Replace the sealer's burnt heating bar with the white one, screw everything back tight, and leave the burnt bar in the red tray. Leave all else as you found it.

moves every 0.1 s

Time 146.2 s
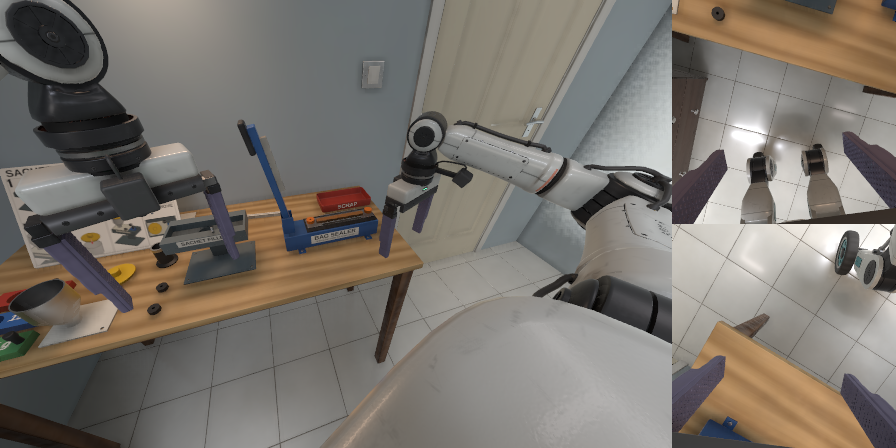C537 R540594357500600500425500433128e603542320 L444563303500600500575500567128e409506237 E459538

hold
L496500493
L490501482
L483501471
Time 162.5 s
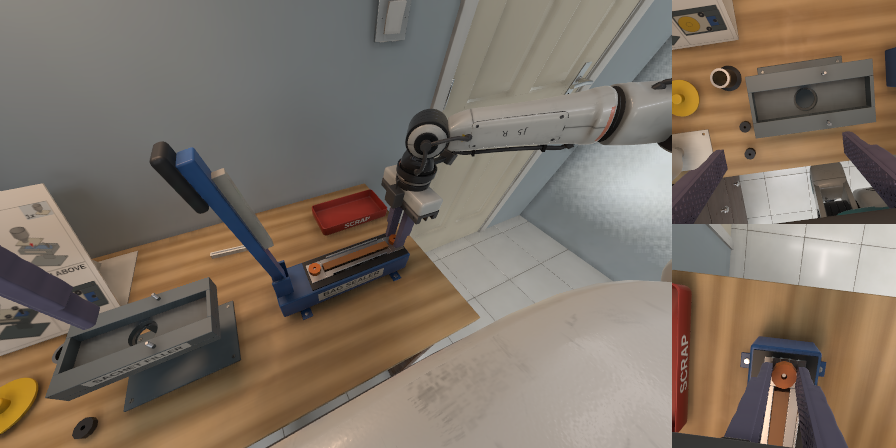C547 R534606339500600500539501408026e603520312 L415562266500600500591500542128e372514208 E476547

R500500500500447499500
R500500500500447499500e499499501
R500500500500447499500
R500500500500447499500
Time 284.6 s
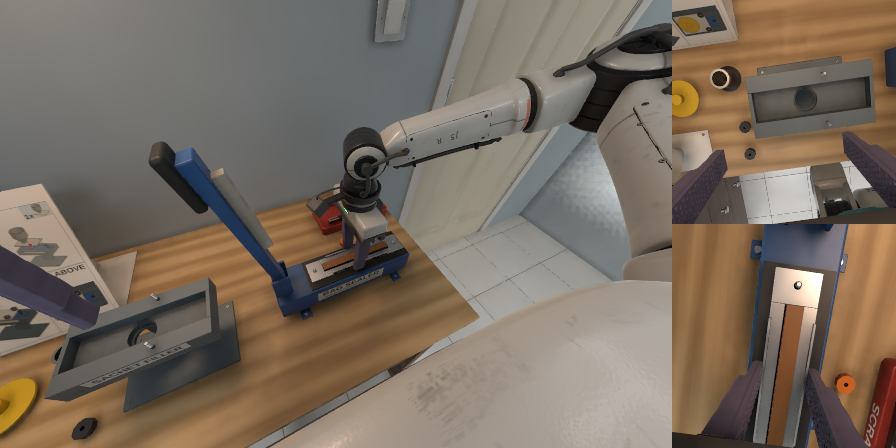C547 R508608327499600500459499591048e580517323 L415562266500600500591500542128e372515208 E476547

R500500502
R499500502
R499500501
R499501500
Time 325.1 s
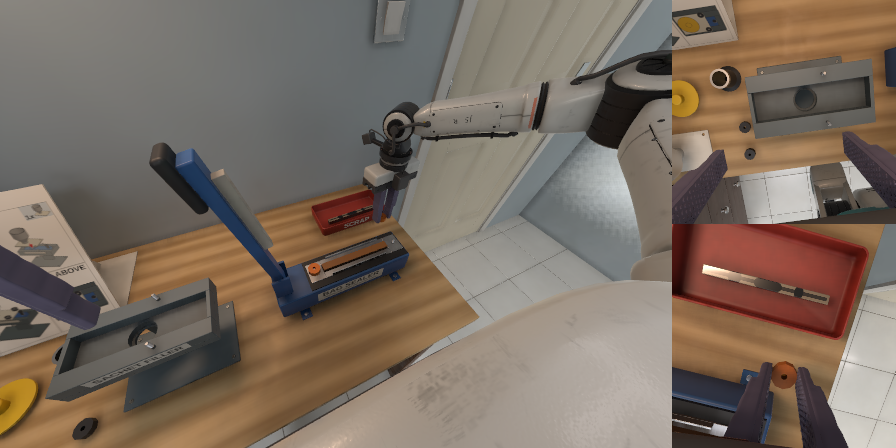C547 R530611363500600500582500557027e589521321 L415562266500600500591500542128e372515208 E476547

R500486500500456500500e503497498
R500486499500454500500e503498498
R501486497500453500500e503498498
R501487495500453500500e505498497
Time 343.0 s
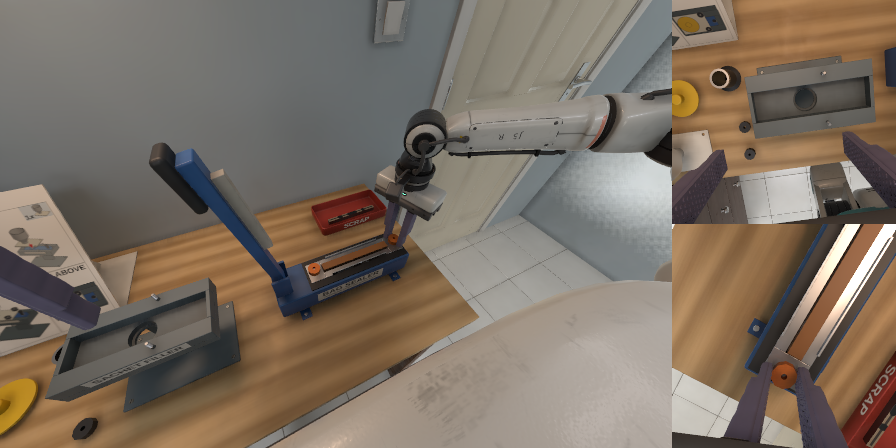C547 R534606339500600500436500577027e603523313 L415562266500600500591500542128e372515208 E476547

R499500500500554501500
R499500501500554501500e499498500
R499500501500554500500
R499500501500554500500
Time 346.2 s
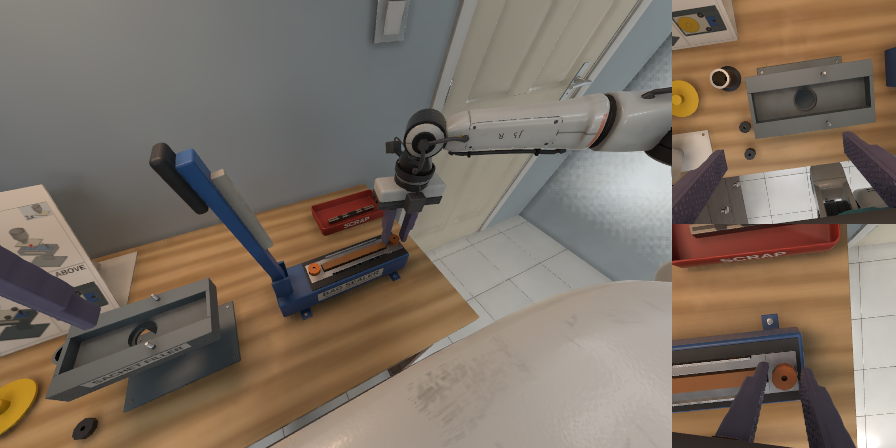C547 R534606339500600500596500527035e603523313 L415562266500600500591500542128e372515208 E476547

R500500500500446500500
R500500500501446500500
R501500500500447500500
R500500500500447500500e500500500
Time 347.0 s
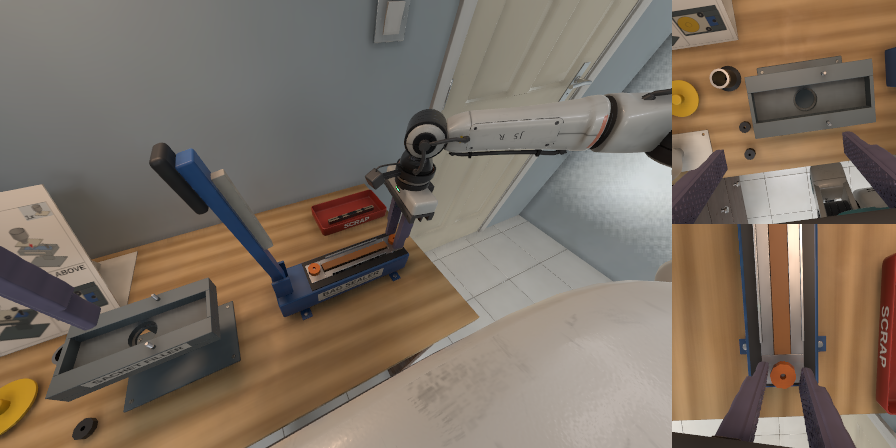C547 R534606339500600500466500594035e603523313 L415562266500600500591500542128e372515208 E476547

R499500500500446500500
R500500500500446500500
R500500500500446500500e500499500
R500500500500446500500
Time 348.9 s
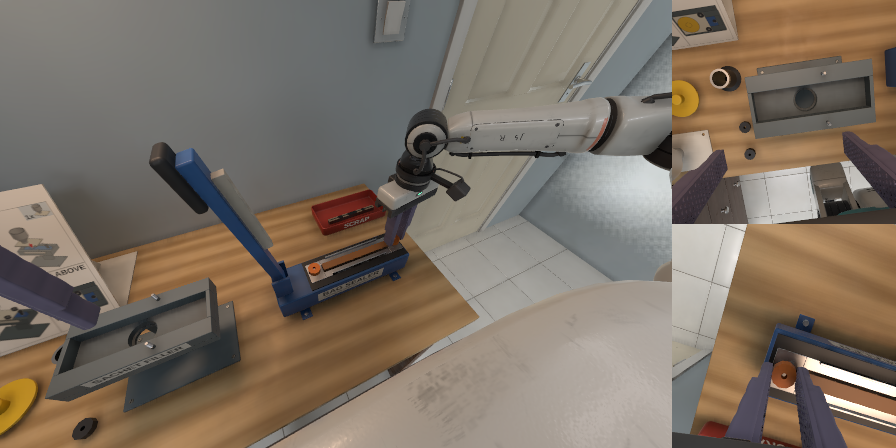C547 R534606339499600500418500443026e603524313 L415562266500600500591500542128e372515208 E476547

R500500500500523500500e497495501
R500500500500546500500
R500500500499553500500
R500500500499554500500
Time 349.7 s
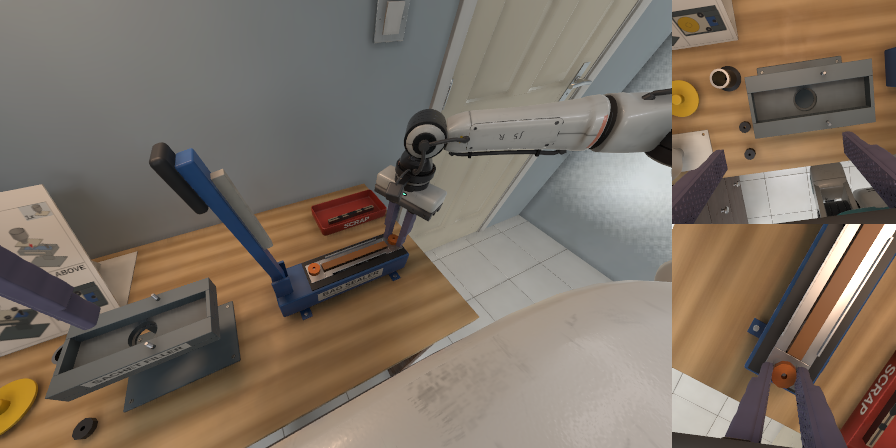C547 R534606339500600500436500577026e603523313 L415562266500600500591500542128e372515208 E476547

R499500500500554501500
R499500501500554501500e499498500
R499500501500554501500
R499500501500554501500
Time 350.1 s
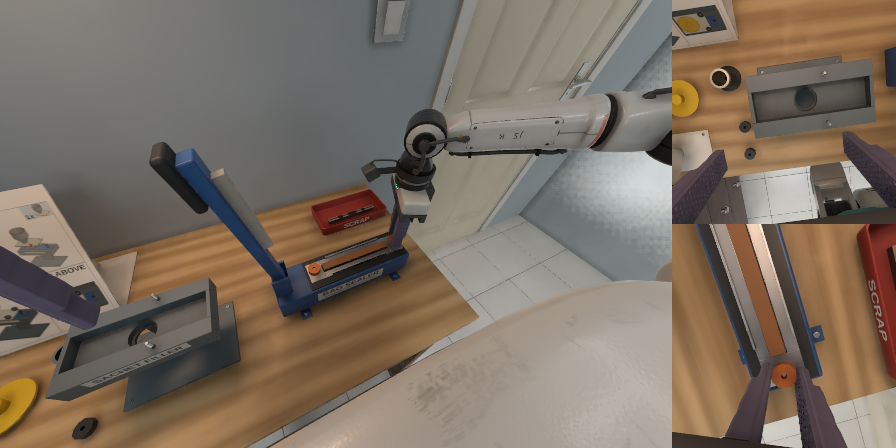C547 R534606339500600500512500599026e603523313 L415562266500600500591500542128e372515208 E476547

R499500501500554501500
R499500501500554501500e499497500
R499500502500554501500
R499500502500554501500
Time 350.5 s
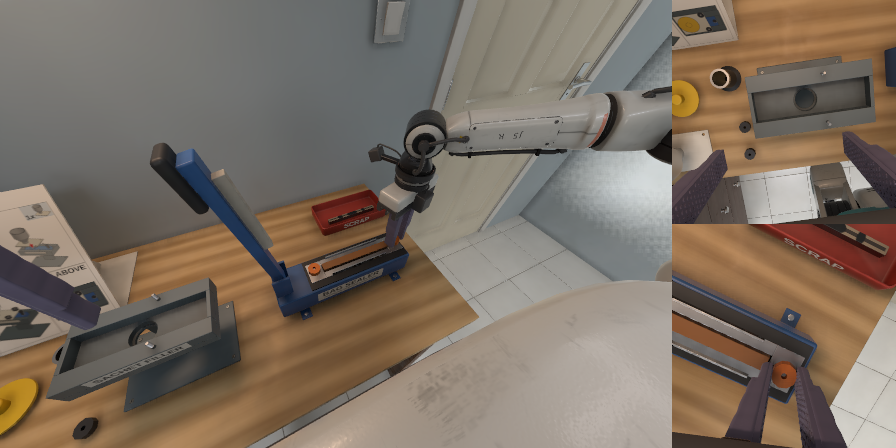C547 R534607339500600500575500567026e603523313 L415562266500600500591500542128e372515208 E476547

R499500502500554501500
R499500502500554501500e499499500
R499500502500554501500
R499500502501554500500
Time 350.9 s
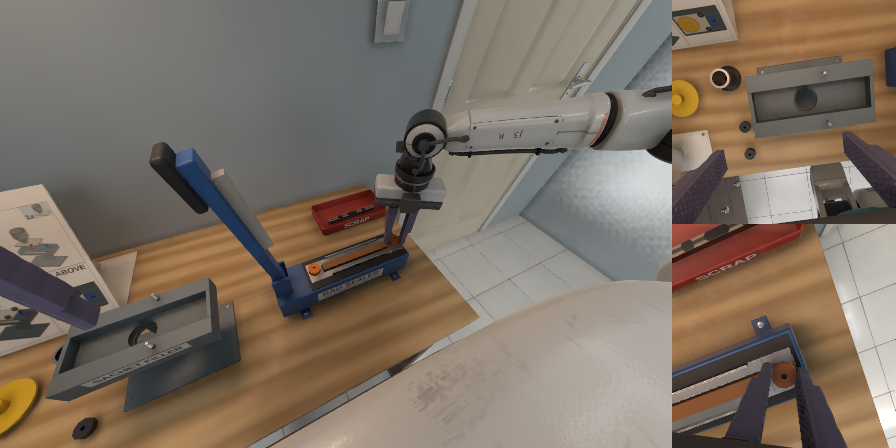C547 R534606339500600500598500480026e603522313 L415562266500600500591500542128e372515208 E476547

R500500502501555500500e499497500
R500500502500555500500
R500499502500554500500
R500499502500554500500
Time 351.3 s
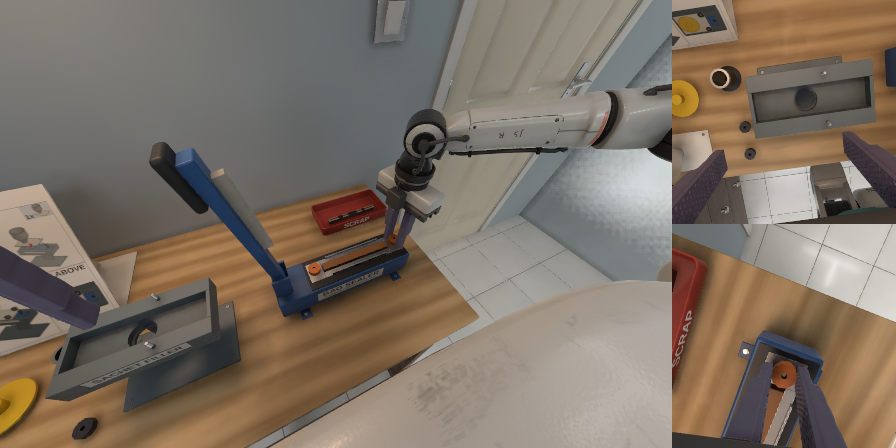C547 R534606339500600500552500415026e602522313 L415562266500600500591500542128e372515208 E476547

R500499502500554500500e500498500
R500499502500550500510
R500499501500531500509
R500499501500511500500
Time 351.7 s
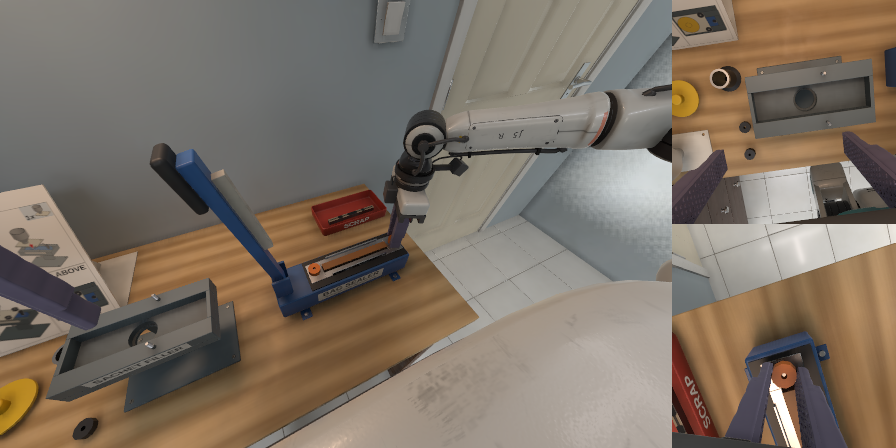C547 R534607339500600500496500400026e602522313 L415562266500600500591500542128e372515208 E476547

hold
hold
hold
R501501500500496500500
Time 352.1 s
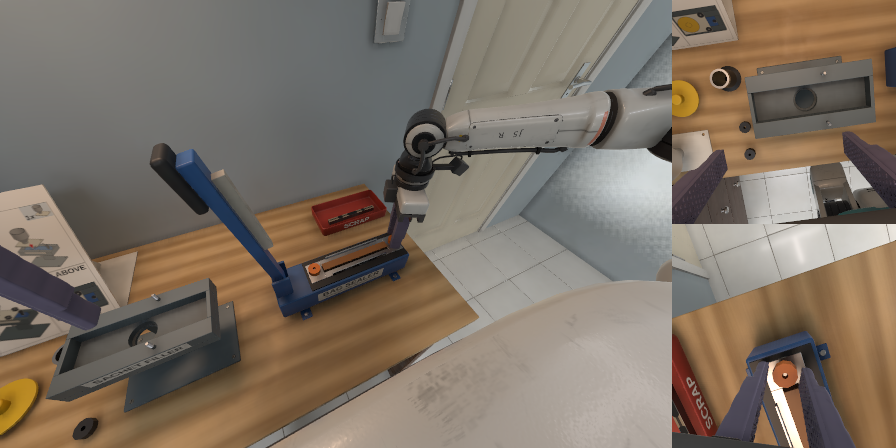C547 R534606339500600500497500400035e602522313 L415562266500600500591500542128e372515208 E476547

R501501500500477500500
R500500500500457500500e500500500
R500500500501449500500
R500500500501447500500
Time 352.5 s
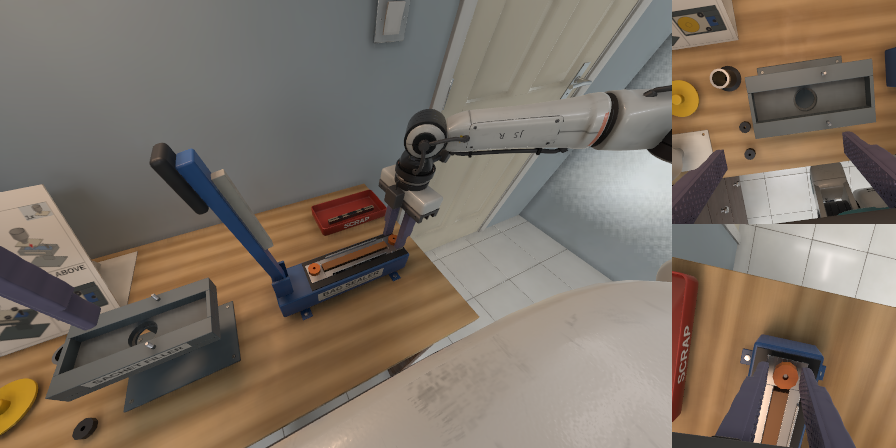C547 R534606339500600500556501417035e603522313 L415562266500600500591500542128e372515208 E476547

R500500500500447500500e500499500
R500500500500447500500
R500500500500447500500
R500500499500447500500
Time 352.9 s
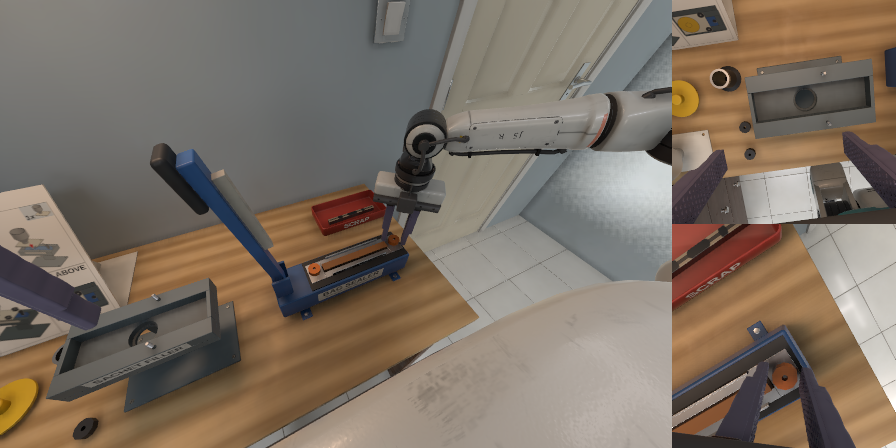C547 R534607339500600500599500484035e603523313 L415562266500600500591500542128e372515208 E476547

R500500500500447500500e500500500
R500500500500447500500
R500500500501447500500
R501500500501447500500e499500500
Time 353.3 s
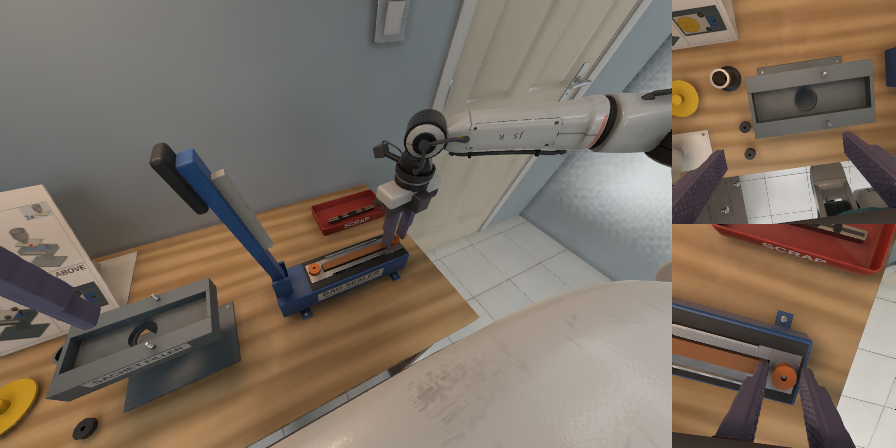C547 R534607339500600500580500561035e603523313 L415562266500600500591500542128e372515208 E476547

R500500500500447500500
R499500500500447500500
R500500500500447500500e500500500
R501500500500447500500
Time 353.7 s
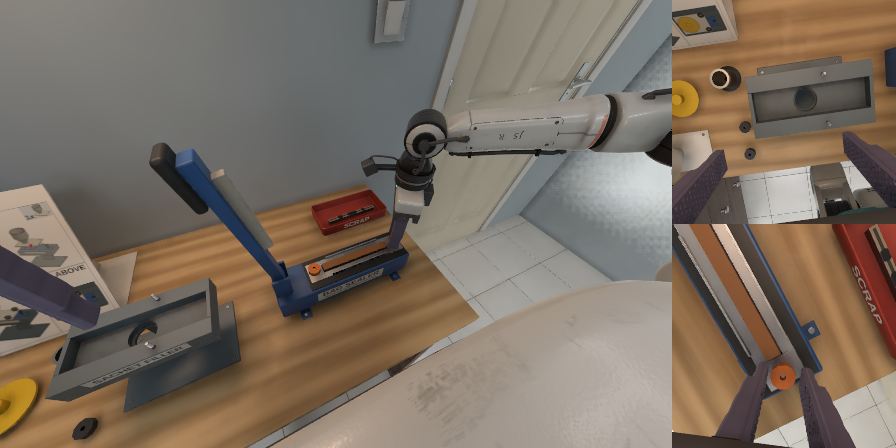C547 R534606339500600500511500599035e603523313 L415562266500600500591500542128e372515208 E476547

R500500500500447500500
R500500500500447500500e500499500
R500500500500446500500
R500500500500446500500
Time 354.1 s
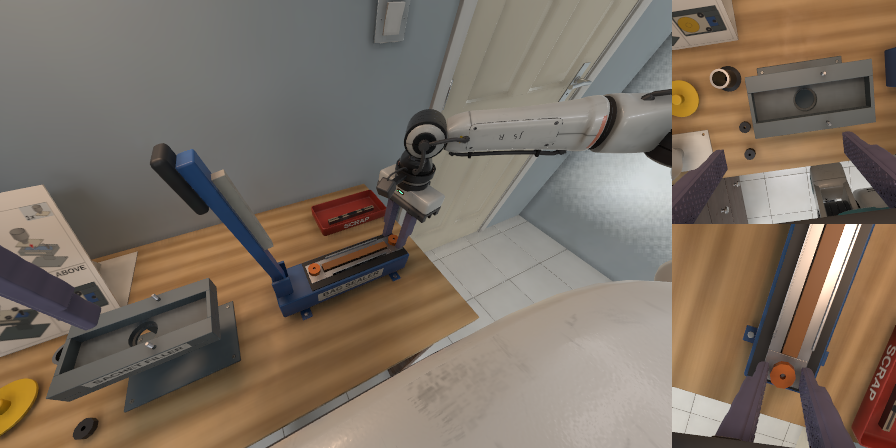C547 R534607339500600500435500576035e603523313 L415562266500600500591500542128e372515208 E476547

R500500500500447500500
R500500500501447500500e499499500
R500500500501447500500
R500500500500447500500
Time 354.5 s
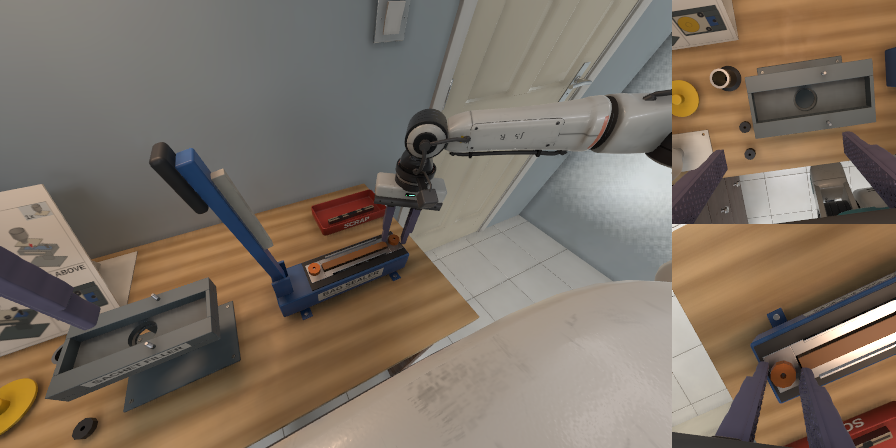C547 R534606339499600500400499505035e603523313 L415562266500600500591500542128e372515208 E476547

R500500500500447499500
R500500500500447500500e500499500
R500500500500447500500
R500500500500451500500
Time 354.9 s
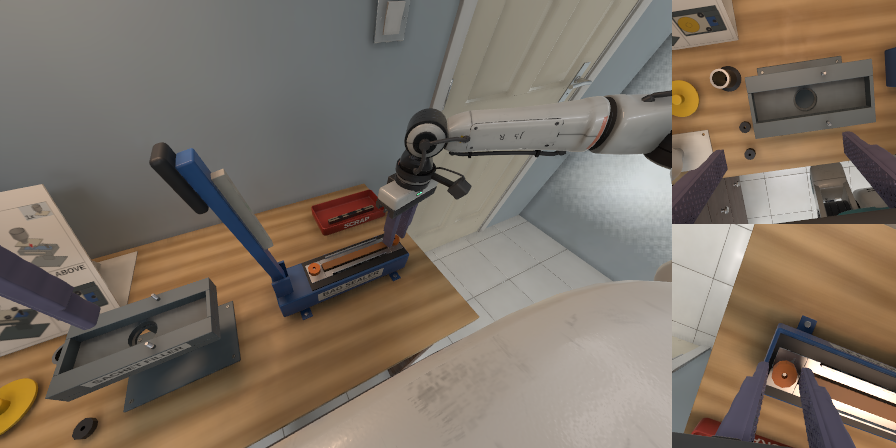C547 R534606339499600500427500432035e603524313 L415562266500600500591500542128e372515208 E476547

R500500500500469500500
hold
hold
R500500500501500500465
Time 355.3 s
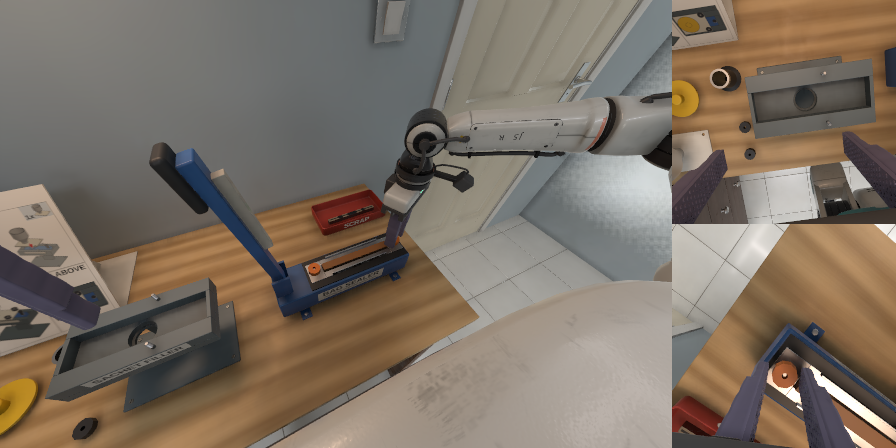C547 R534606339499600500441500420035e603524313 L415562266500600500591500542128e372515208 E476547

hold
hold
hold
hold
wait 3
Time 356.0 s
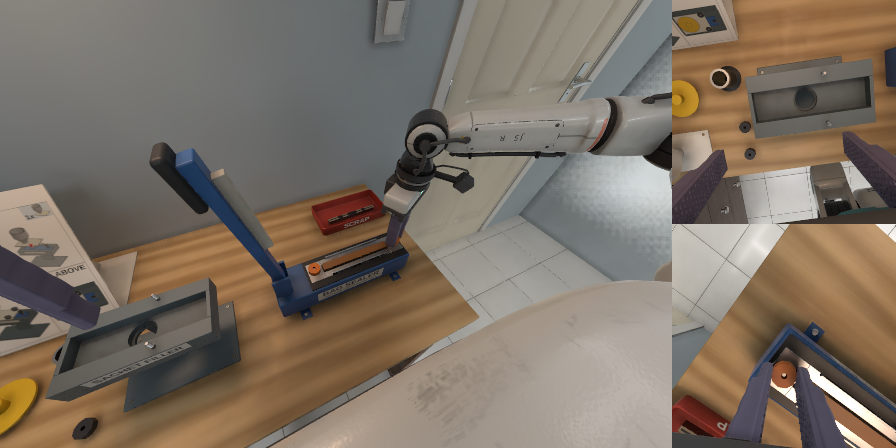C547 R534606339499600500441500419026e604524313 L415562266500600500591500542128e372515208 E476547

R500500501500523500500
R500500501500547500500e498498501
R500500501499555500500
R500500500499555500500
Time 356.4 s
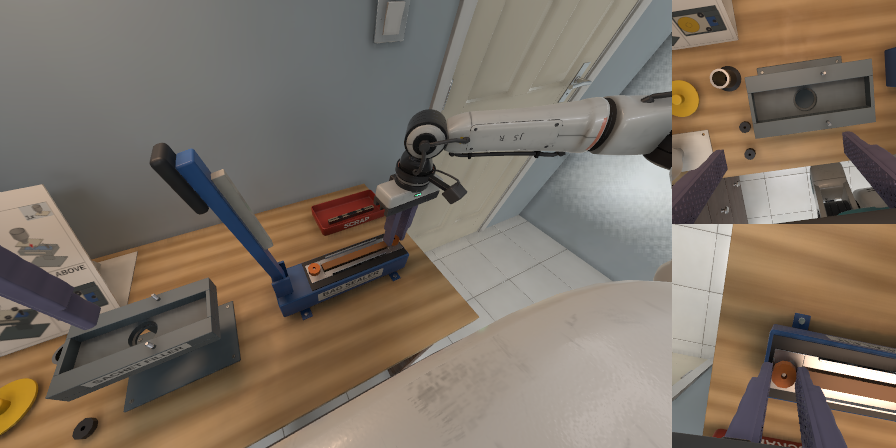C547 R534606339500600500411500453026e603524313 L415562266500600500591500542128e372515208 E476547

R500500500500555500500e499497500
R500500500500555500500
R499500500500555500500
R499500500500555500500
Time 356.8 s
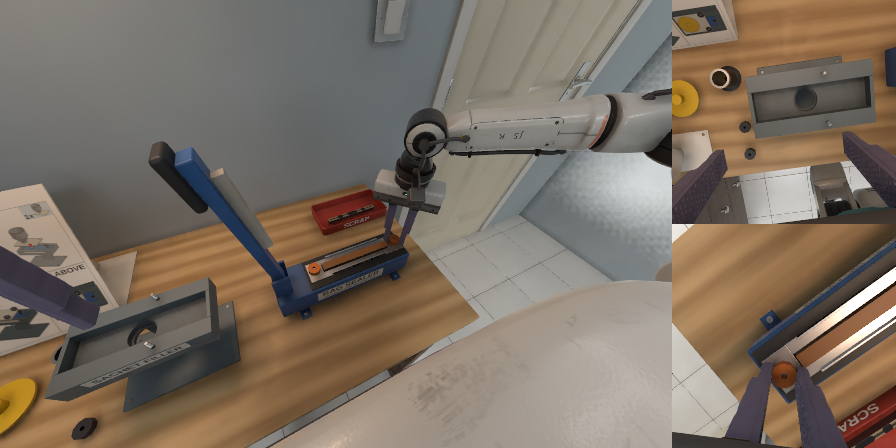C547 R534606339500600500410500544026e603523313 L415562266500600500591500542128e372515208 E476547

R499500500500555501500e499497500
R499500501500554501500
R499500501500554500500
R499500501500556500500
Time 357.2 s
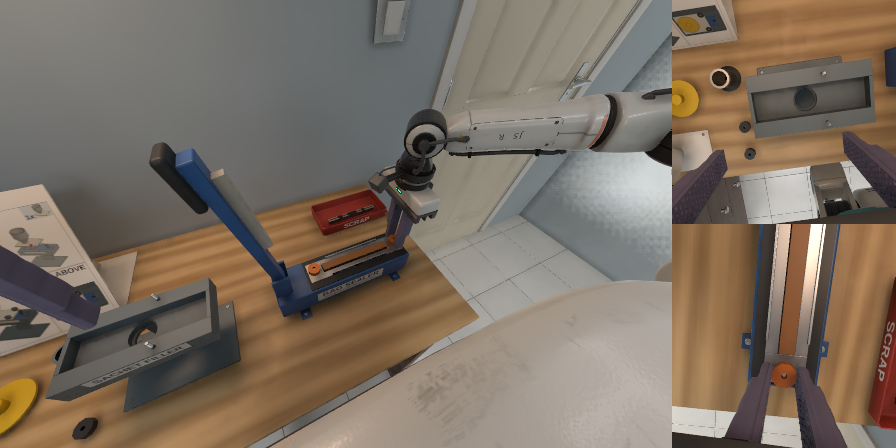C547 R534606339500600500472500596026e603523313 L415562266500600500591500542128e372515208 E476547

R499500501500556501500e499499500
R499500501500556501500
R499500501501557501500
R499500501501557500500e500498500
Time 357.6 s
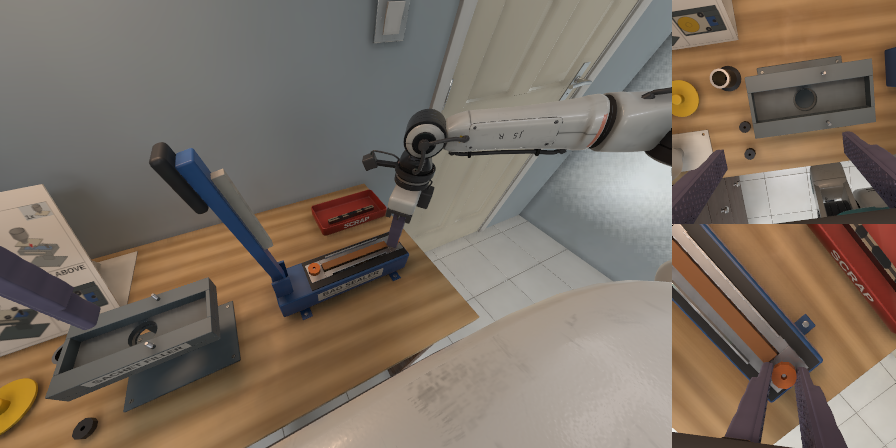C547 R534606339500600500552500586026e603523313 L415562266500600500591500542128e372515208 E476547

R500500501500557500500
R500500500499557500500
R501500500500557500500e501498499
R500500499500557500500
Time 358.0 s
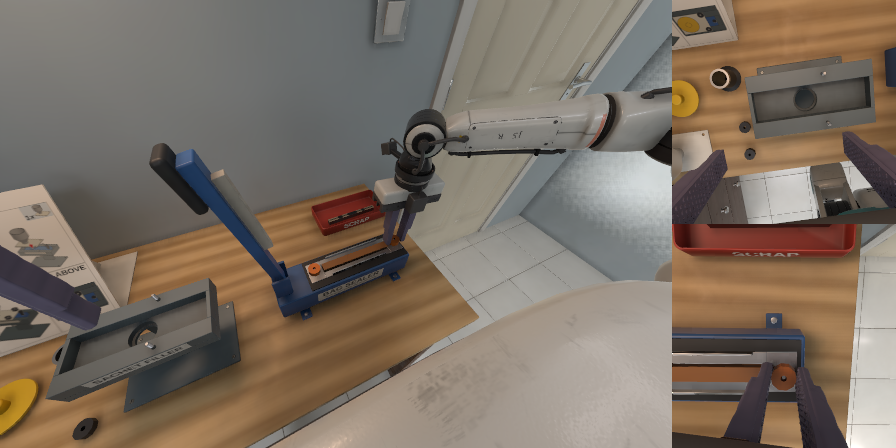C547 R534606339500600500598500519027e603522313 L415562266500600500591500542128e372515208 E476547

R500500499500557500500
R499500500500556500500
R499500500500556500500e500497500
R499500500500553501500
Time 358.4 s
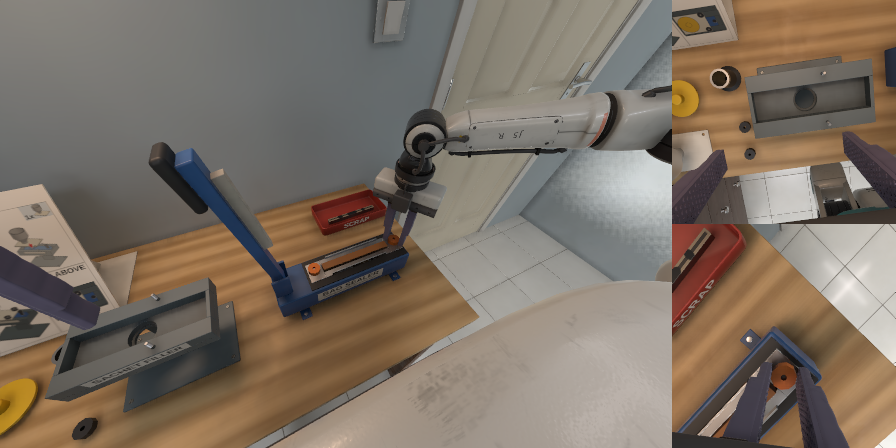C547 R534606339500600500580500439028e602522313 L415562266500600500591500542128e372515208 E476547

R499500500500533501500
R499500501500512500500
hold
hold
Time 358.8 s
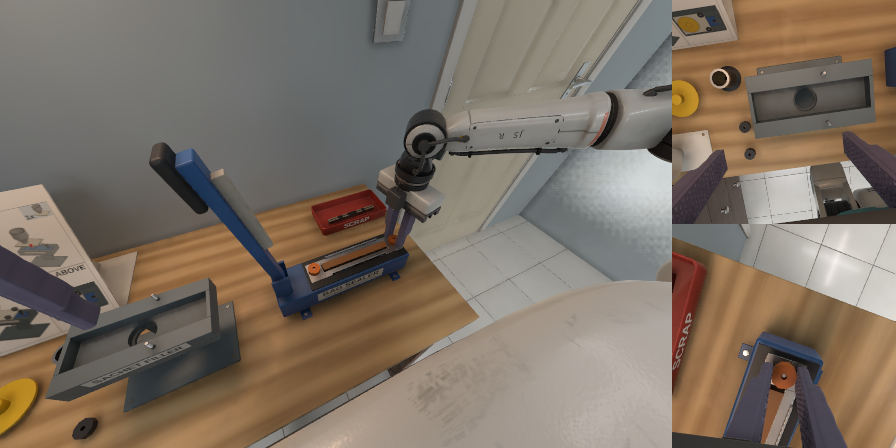C547 R534606339500600500559500419026e602522313 L415562266500600500591500542128e372515208 E476547

R499500501500501500512
hold
hold
hold
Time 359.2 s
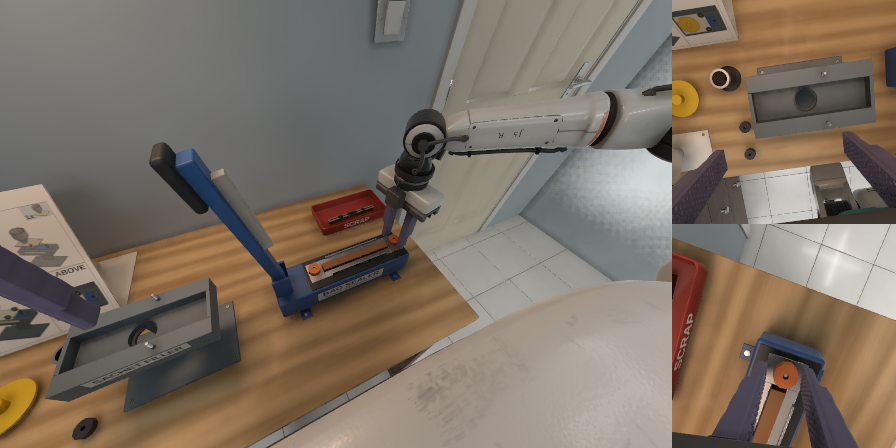C547 R534606339500600500558500419038e602522313 L415562266500600500591500542128e372515208 E476547

R500498500500500500500
R499489499500497500500
R496480498500490500500
R489482495500474501500
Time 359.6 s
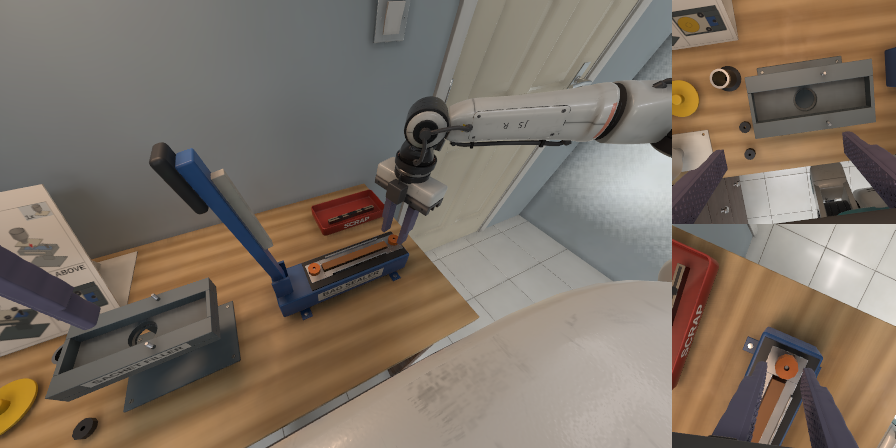C547 R533602339500600500564500423038e602521313 L415562266500600500591500542128e372515208 E476547

R482489492500459501500e489492506
R478496490500452500500
R477498489500451501500
R477500489500451501500
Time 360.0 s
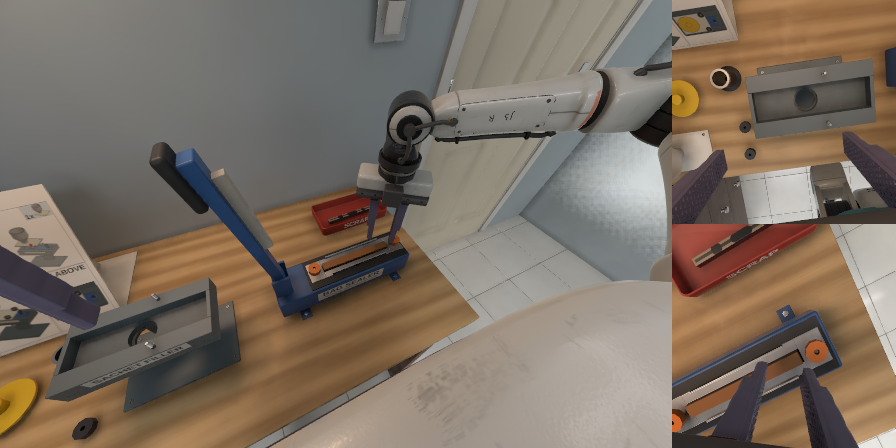C547 R523599334499600499599501490038e597518316 L415562266500600500591500542128e372515208 E476547

R477500490501451501500e484496509
R477500490501451501500e482496509
R477500490500451501500e482499509
R477500490500451502500e483500508
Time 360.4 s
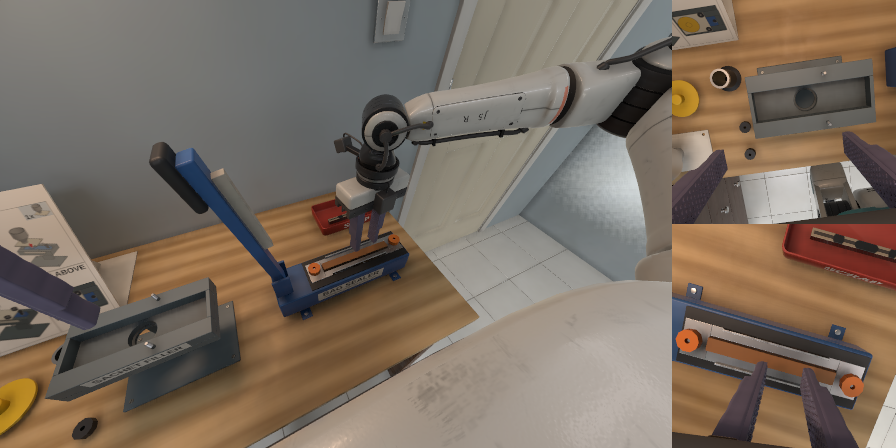C547 R513599329498600499579502561038e588517320 L415562266500600500591500542128e372515208 E476547

R477500490501451502500e482500508
R477500490501451502500e481501508
R476500490501453502500e481500507
R476501489501464501500
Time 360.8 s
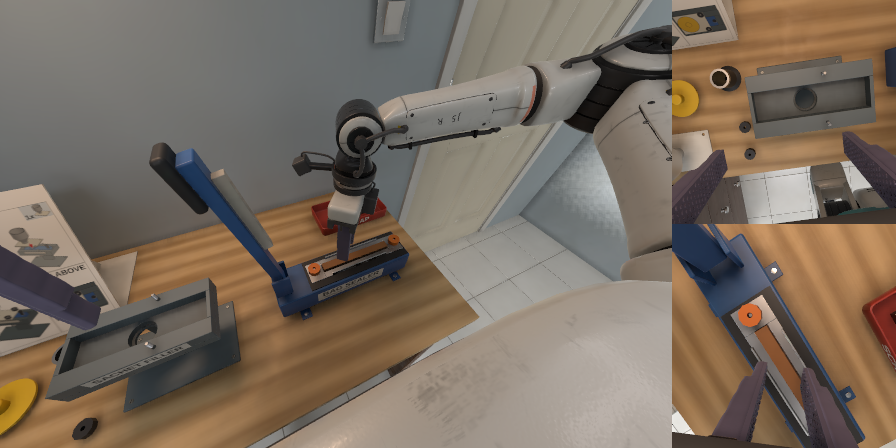C547 R502599325496600498520502598038e580517324 L415562266500600500591500542128e372515208 E476547

R474500488501477501500
R470501487500488501500
R468503487
R474507489
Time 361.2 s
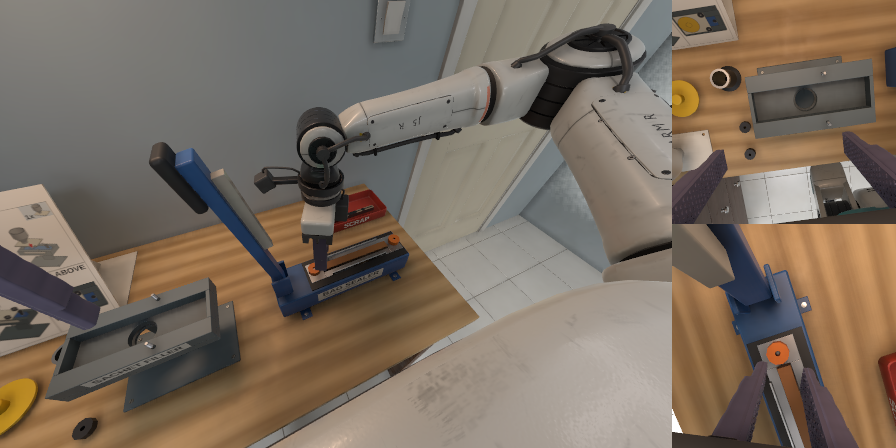C547 R489600319496600498504502600038e567517327 L415562266500600500591500542128e372515208 E476547

R483510493
R493508497
R498503499
hold
hold
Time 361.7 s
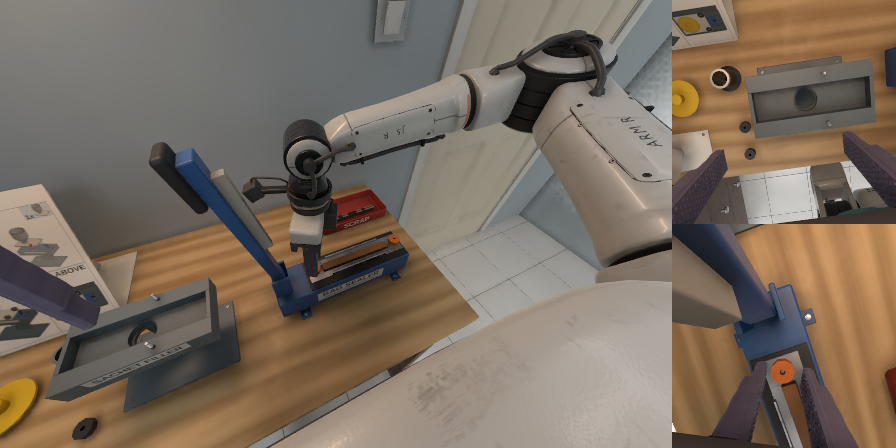C547 R486602318496600498505502600038e562519327 L415562266500600500591500542128e372515208 E476547

R500503499
R501507499
R501509499
R500508500
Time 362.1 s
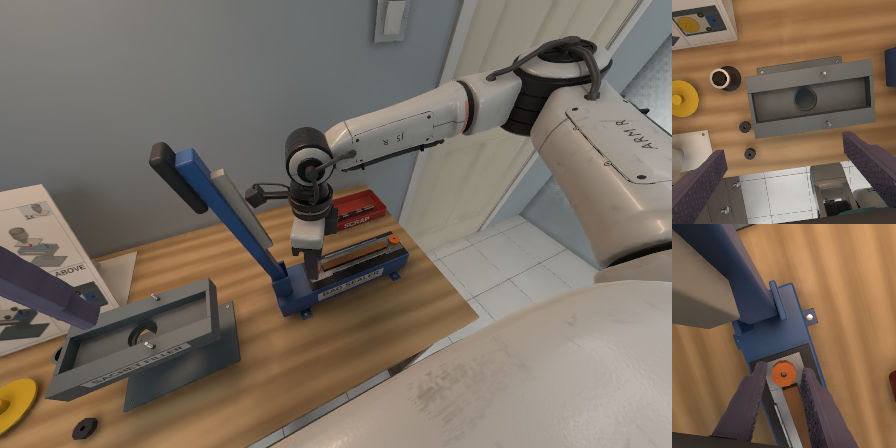C547 R487605317496600498505502600038e562520328 L415562266500600500591500542128e372515208 E476547

R500505499
hold
hold
R500500501500500500462
hold
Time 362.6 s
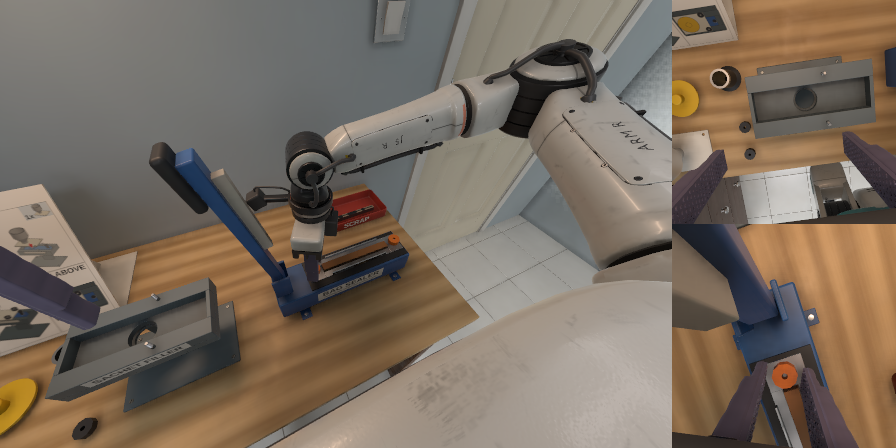C547 R486606317496600498505502600038e562520328 L415562266500600500591500542128e372515208 E476547

R500500500
hold
R500500500500504500500
R500500500499523500500
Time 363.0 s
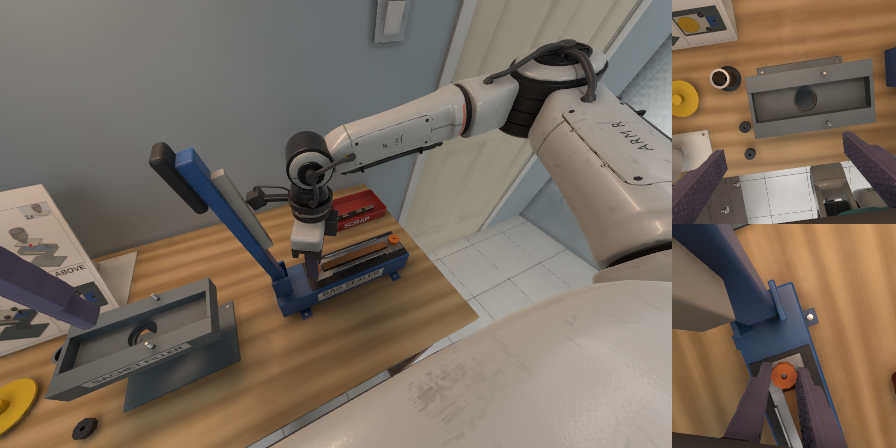C547 R486606317496600498507502600027e562520328 L415562266500600500591500542128e372515208 E476547

R500500500498543500500e499494499
R500500500498552499500
R500500500497554499500
R500500500497554500500
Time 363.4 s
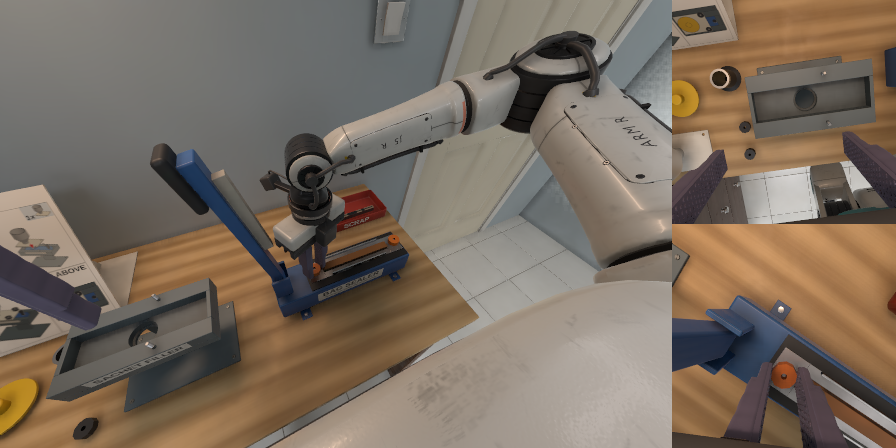C547 R487607317496600499571503570027e561519327 L415562266500600500591500542128e372515208 E476547

R500500500497554500500
R500500500497554500500e502495499
R500499500497554500500
R500499500497554500500
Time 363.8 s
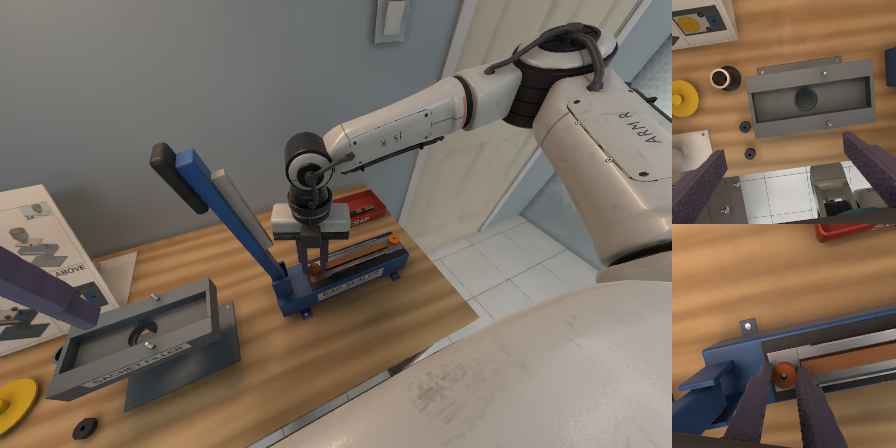C547 R486606317496600499600504506027e560517327 L415562266500600500591500542128e372515208 E476547

R500499500498554500500e499492498
R500499500498554499500
R501499500497552499500
R501499500497539499500
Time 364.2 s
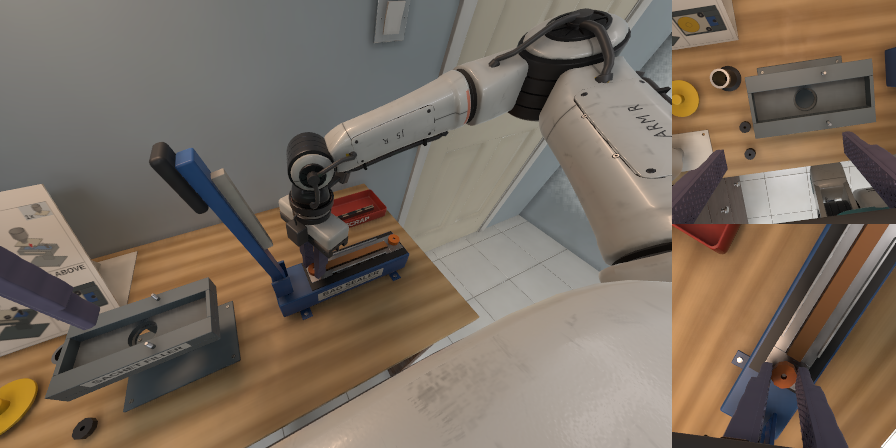C547 R486606317495600499566503425027e560514326 L415562266500600500591500542128e372515208 E476547

R501499500498524499500
R501499500499518499500
R501499500499517499500
R500500499498516499500e491482495
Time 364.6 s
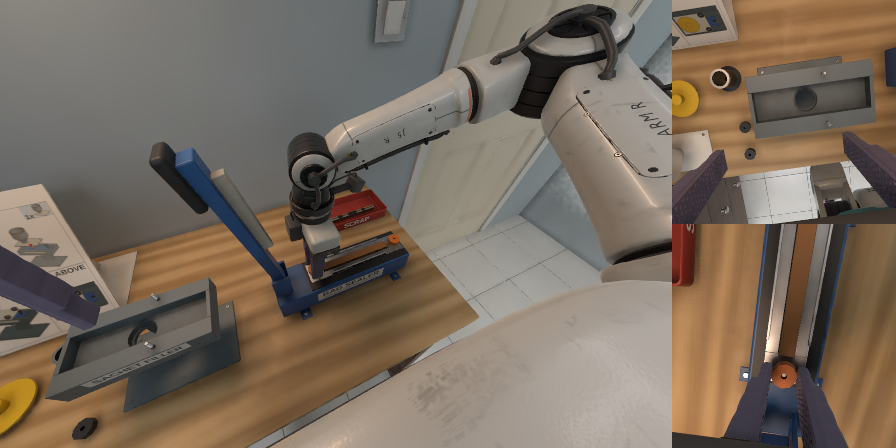C547 R486606317495600500539502408027e560513326 L415562266500600500591500542128e372515208 E476547

R500500496497515498500e475451483
R500500499498513499510e469443475
R501499500499508499508
hold
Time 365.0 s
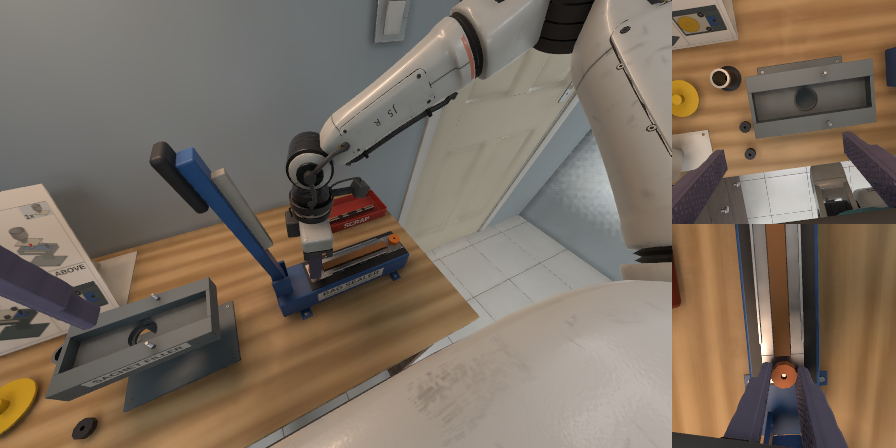C547 R487606317495600499522500402027e552496319 L415562266500600500591500542128e372515208 E476547

hold
hold
hold
R500501500500490500500
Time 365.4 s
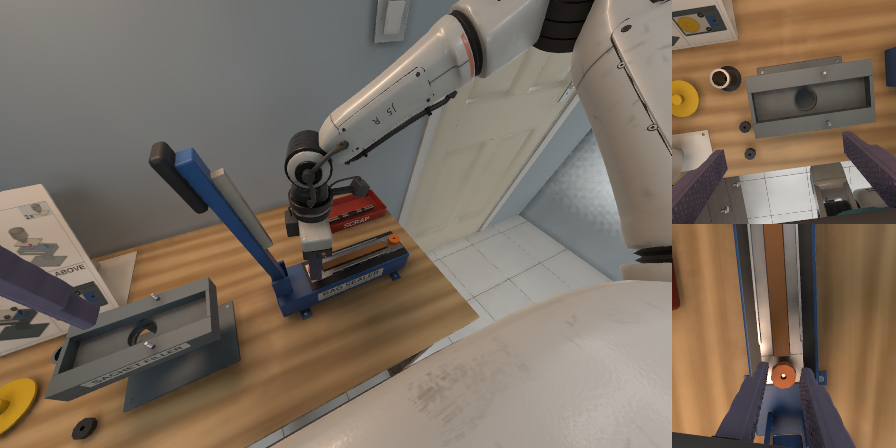C547 R487606317496600498522499402035e551496319 L415562266500600500591500542128e372515208 E476547

R500501500501468501500e503505503
R500500500502452501500
R500500500503447501500
R500500500503446501500
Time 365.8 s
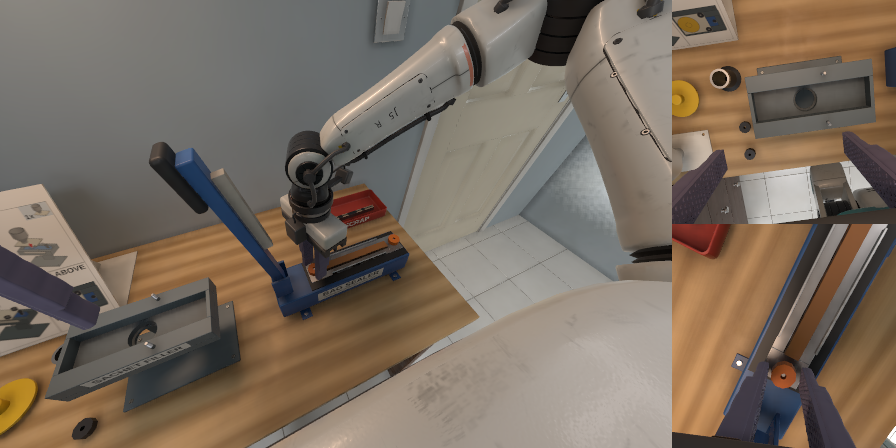C547 R487606317496600498575502434035e553499321 L415562266500600500591500542128e372515208 E476547

R500500500502446501500
R500500500502446501500
R500500500503447501500
R500500500503447501500e503507503
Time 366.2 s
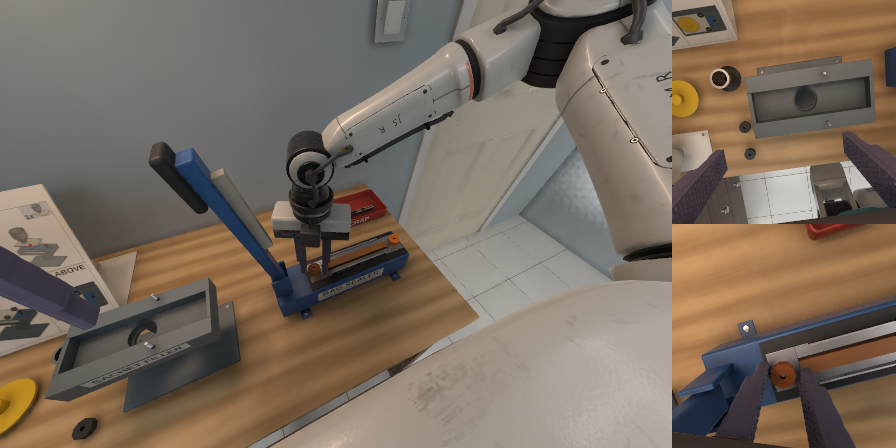C547 R487606317496600498599505510035e556505323 L415562266500600500591500542128e372515208 E476547

R500500500502446501500
R499500500502446501500
R500500500503446501500
R500500500502446501500e502506502
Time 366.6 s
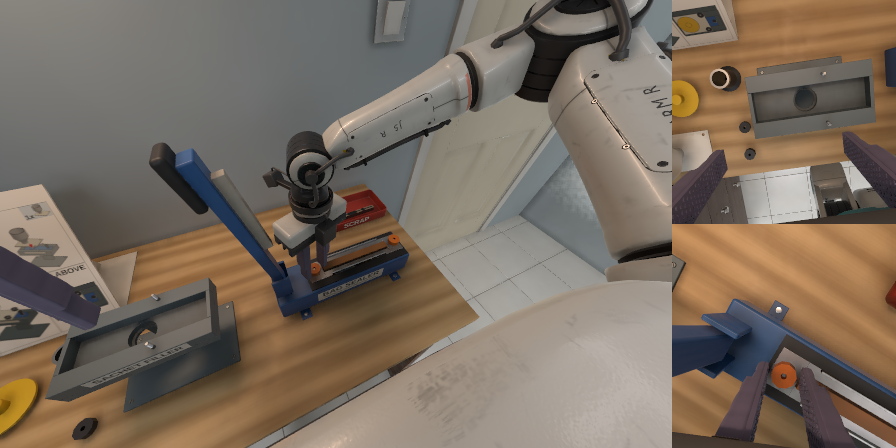C547 R486606317495600499560504580035e558509325 L415562266500600500591500542128e372515208 E476547

R500500500502447501500
R500500500502457501500
R500501500501478500500
R500500500
